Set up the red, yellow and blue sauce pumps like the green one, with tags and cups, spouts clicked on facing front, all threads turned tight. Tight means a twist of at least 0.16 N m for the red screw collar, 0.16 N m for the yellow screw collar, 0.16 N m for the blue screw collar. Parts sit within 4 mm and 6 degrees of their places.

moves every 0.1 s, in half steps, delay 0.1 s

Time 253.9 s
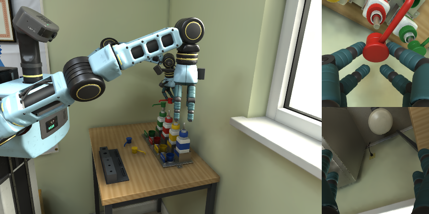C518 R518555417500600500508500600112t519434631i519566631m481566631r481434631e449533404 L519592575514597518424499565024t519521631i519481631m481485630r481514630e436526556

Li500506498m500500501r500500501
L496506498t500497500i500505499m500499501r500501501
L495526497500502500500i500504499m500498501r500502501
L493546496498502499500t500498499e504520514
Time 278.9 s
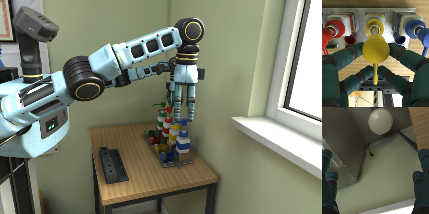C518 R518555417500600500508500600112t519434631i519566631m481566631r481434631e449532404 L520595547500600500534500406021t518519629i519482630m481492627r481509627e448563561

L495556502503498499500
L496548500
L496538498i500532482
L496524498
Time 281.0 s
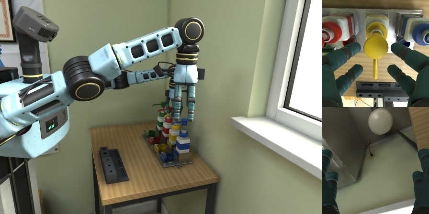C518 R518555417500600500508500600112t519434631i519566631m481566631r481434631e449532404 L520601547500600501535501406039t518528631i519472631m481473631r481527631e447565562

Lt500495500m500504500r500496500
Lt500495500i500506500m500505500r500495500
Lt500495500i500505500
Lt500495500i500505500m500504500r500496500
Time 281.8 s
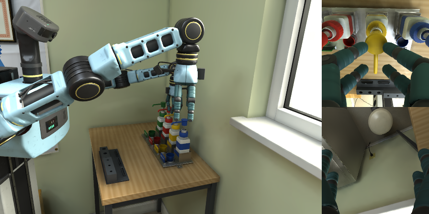C518 R518555417500600500508500600112t519434631i519566631m481566631r481434631e449532404 L520600547500600500535500406016t518516631i519484631m481483631r481517631e447565562

Lt500495500i500505500m500504500r500496500
Lt500495500i500505500m500504500r500496500
L497504496t500495500i500505500m500504500r500496500
L497510496t500495500i500505500m500504500r500496500
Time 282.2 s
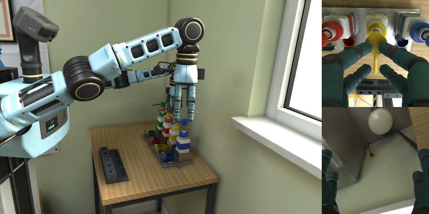C518 R518555417500600500508500600112t519434631i519566631m481566631r481434631e449532404 L520600547500600500535500406004t518510631i519489631m481487631r481513631e447565562

L496518498t500495500i500505500m500504500r500496500
L496522498i500505500m500504500r500498500
L496530500m500504500r500501500
L499536502i500503500m500504500
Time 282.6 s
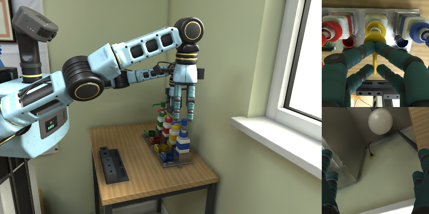C518 R517555416500600500508500600112t519434631i519566631m481566631r481434631e449532404 L520600547501600500535500406000t518506631i519493631m481492631r481509631e447565562

L501538503t500493497i500511495m500510496r500489496
Lt500478486i500532478m500530479r500468479
Lt500467474i500545457m500541459r500455459
Lt500465471i500546450m500543452r500455452
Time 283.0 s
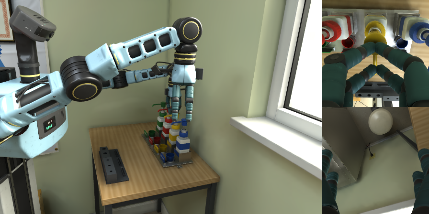C518 R516555416500600500508500600112t519434631i519566631m481566631r481434631e449533404 L520601547503600501535500406000t518504630i519495630m481496630r481506630e447566563

Lt500466472i500545452r500456454
Lm500542454
L500528504
L500508504
L496484503t500467473i500545453m500541455r500457455
L478462495t500479485i500534472m500530473r500468473
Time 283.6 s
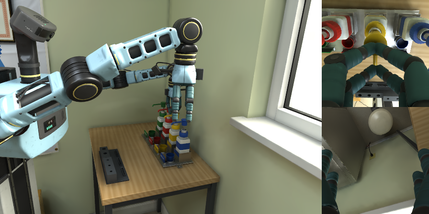C518 R517556416500600500508500600112t519434631i519566631m481566631r481434631e449533404 L520601547501600501535500406000t518504629i519495629m481497629r481506629e447566562

L449446485t500509500i500502496m500498497r500500497
L410448469t500531502i500471502m500469502r500529502e454486541
L382464458t500532502i500466502m500466502r500532502
L369482453i500469503
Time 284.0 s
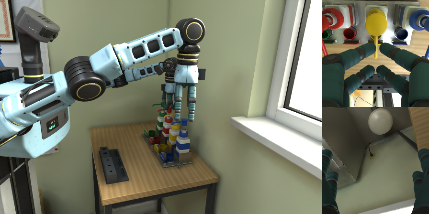C518 R518555417500600500508500600112t519434631i519566631m481566631r481434631e449532404 L509594543501600501535500406032t518527631i519479631m481478631r481523631e440564568

L370492454
L388498459
L409498466
L441498478
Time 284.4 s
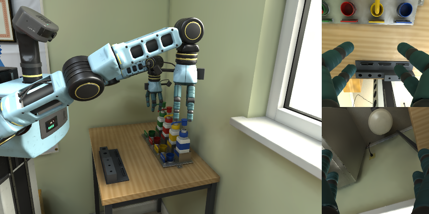C518 R518555417500600500508500600112t519434631i519566631m481566631r481434631e449532404 L491593537501600501535500406058t518537631i519463631m481462631r481537631e429564575

L468498488
hold
hold
hold
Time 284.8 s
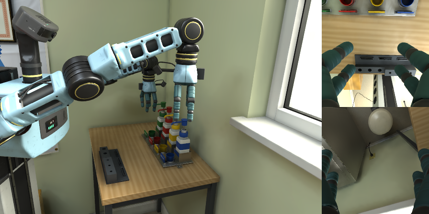C518 R518555417500600500508500600112t519434631i519566631m481566631r481434631e449532404 L487593536500600500535500406059t518537631i519462631m481462631r481538631e427564576

L496498498
hold
hold
L496498498
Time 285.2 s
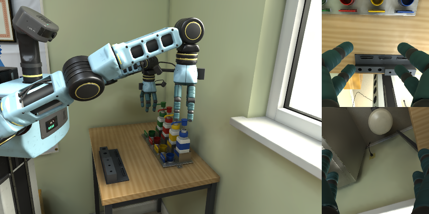C518 R518555417500600500508500600112t519434631i519566631m481566631r481434631e449532404 L487593536500600500535500406059t518537631i519462631m481462631r481538631e427564576

L496498498
hold
hold
hold
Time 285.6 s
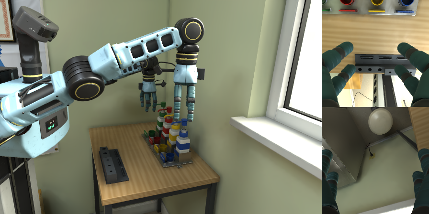C518 R518555417500600500508500600112t519434631i519566631m481566631r481434631e449532404 L487593536500600500535500406059t518537631i519462631m481462631r481538631e427564576

done
